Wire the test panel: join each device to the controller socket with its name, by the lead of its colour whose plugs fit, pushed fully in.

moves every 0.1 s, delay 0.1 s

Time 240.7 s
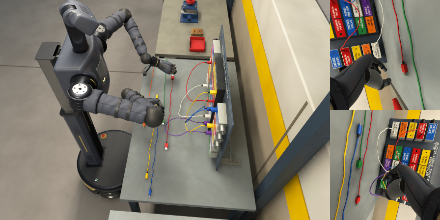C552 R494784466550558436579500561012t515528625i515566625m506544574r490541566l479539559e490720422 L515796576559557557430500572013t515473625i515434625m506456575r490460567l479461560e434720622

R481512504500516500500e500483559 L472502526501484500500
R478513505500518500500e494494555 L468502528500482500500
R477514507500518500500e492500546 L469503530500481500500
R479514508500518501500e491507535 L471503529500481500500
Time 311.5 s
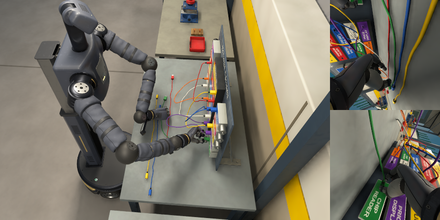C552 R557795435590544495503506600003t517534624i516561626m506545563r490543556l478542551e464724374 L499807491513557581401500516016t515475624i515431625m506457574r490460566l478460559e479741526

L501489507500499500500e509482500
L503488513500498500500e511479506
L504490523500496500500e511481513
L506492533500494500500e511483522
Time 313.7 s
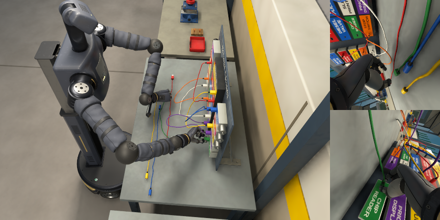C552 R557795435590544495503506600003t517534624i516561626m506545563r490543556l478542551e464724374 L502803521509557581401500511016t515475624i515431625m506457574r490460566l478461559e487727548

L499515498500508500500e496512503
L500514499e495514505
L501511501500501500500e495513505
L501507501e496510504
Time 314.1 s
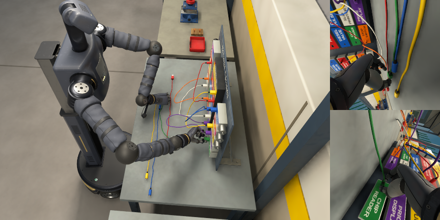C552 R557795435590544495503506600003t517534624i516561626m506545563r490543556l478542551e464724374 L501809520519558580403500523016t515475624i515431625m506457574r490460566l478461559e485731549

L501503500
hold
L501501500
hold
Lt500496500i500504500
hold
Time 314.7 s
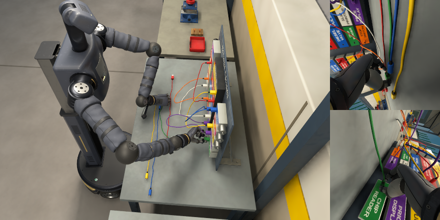C552 R557795435590544495503506600003t517534624i516561626m506545563r490543556l478542551e464724374 L501811521519557580403500523016t515475624i515431625m506457574r490460566l478461559e484734550

Lt500496500i500505500
Lt500496500i500505500
Li500505500
Lt500496500i500505500
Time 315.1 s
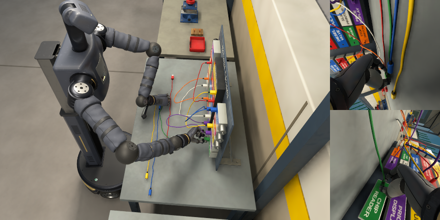C552 R557795435590544495503506600003t517534624i516561626m506545563r490543556l478542551e464724374 L501811521519557580403500523009t515470624i516436625m506457574r490460566l478461559e484734550

Lt500499499i500503499
Lt500493498i501508497m500500498r500500498l501500499
Lt501487496i502513495m500500497r500500497l501500497
Lt501484495i502514495m500500497r500500497
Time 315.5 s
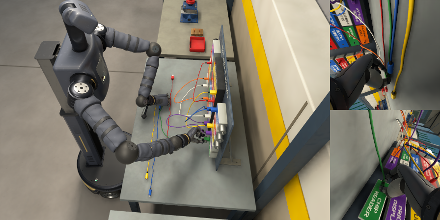C552 R557795435590544495503506600003t517534624i516561626m506545563r490543556l478542551e464724374 L501811521519557580403500523007t515470624i516439625m506456574r490460566l478461559e484734550

L501500500t502484495m500500497r500500497l501500497
L501497499m500500497r500500497
L501493498m500500497r500500497l500499498
L502489497500501501500m500500497r500500497l500500498
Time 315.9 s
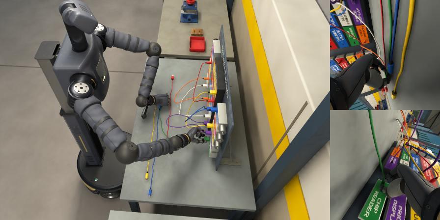C552 R557795435590544495503506600003t517534624i516561626m506545563r490543556l478542551e464724374 L501810520519557580403500523005t515468624i516440625m506456570r490460562l479461555e484733550

L504485496500503501500
L509482495500507500500m500500497r500499497l500499498
L513482495500511500500e504485510
L519483496500514500500m500500497e502488519
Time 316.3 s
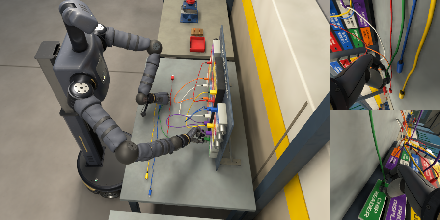C552 R557795435590544495503506600003t517534624i516561626m506545563r490543556l478542551e464724374 L503804519523558578404500528006t515468624i516440625m506456567r491460559l479460553e486729551

L524485497500517500500m500500497r499499499l500499499e500489525
L528485497500519500500e501482524
L529484496500520500500e501477522
L530483495500520500500m500499499r500499499e498480527
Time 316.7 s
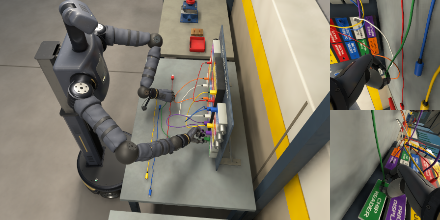C552 R557795435590544495503506600003t517534624i516561626m506545563r490543556l478542551e463724374 L513797517541557571413499550006t515468624i516440625m506456563r490459557l478459551e487723560

L531483496499520500500e496480528
L532482496499519500500e493485531
L533481495500519500500e493483528
L533482495500520500500
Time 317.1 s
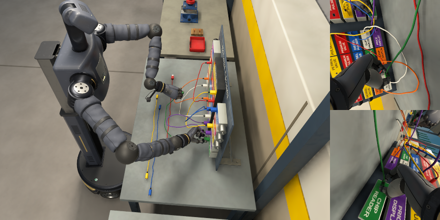C552 R557795435590544495503506600003t517534624i516561626m506545563r490543556l478542551e464724374 L526789514559558556431499573006t515468624i516440625m506455562r490458556l478458551e485715571

L533482495499520500500e492481524
L532483497499520500500e489489526
L531484499499520500500e490488522
L529487500499520500500
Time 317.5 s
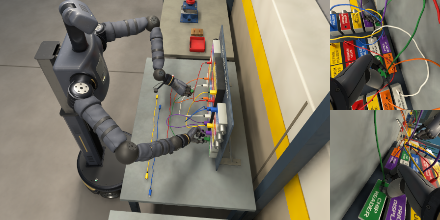C552 R557795435590544495503506600003t517534624i516561626m506545563r490543556l478542551e464724374 L541781511573557537455499589006t515468624i516440625m506455562r490458556l478458551e482708581

L527489501500520500500
L525491502500519500500
L522494503499519500500
L517500502499518501500
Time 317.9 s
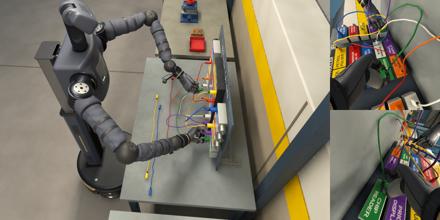C552 R557795435590544495503506600003t517534624i516561626m506545563r490543556l478542551e464724374 L552776511581557515482499598006t515468624i516440625m506455562r490458556l478458551e479703587

L512506502500515501500
L507508500500511500500
L503509500500507500500
L501506500
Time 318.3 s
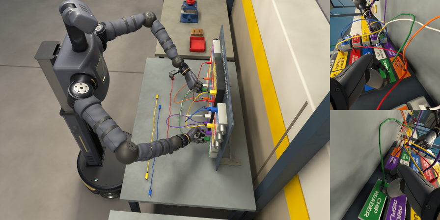C552 R557795435590544495503506600003t517534624i516561626m506545563r490543556l478542551e463724374 L558777511582557497504500600006t515468624i516440625m506455562r490458556l478458551e477708590

L501503500499501500500
hold
hold
hold
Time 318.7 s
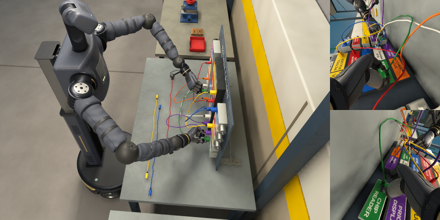C552 R557795435590544495503506600003t517534624i516561626m506545563r490543556l478542551e464724374 L558779511582557494507500600006t515468624i516440625m506455562r490458556l478458551e476711591

L502501498502499500500
L504500497503497500500
L505499496503498500500
L505500497
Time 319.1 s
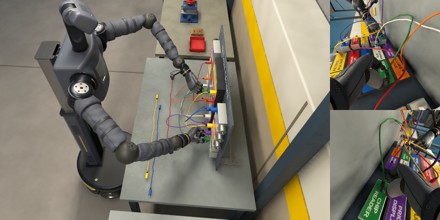C552 R557795435590544495503506600003t517534624i516561626m506545563r490543556l478542551e463724374 L558778511582557496506498600006t515468624i516440625m506455562r490458556l478458551e477709589

L504500502
L503501505
L502501501
L502502496
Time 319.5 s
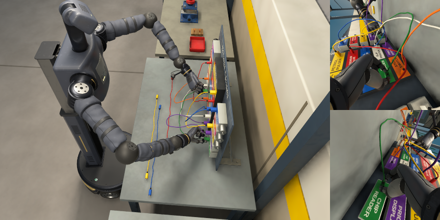C552 R557795435590544495503506600003t517534624i516561626m506545563r490543556l478542551e464724374 L560778511582557498505497600006t515468624i516440625m506455562r490458556l478458551e478708588

L503501498
L503501504
L503501503
L503501498
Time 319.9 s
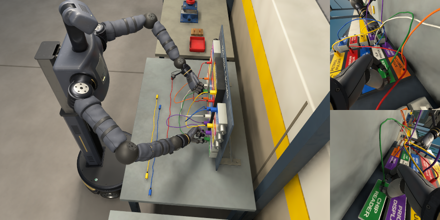C552 R557795435590544495503506600003t517534624i516561626m506545563r490543556l478542551e464724374 L560778511582557498505497600006t516468624i516440625m506455562r490458556l478458551e478708587

L505501497
L506500500
L506500502
L506500502
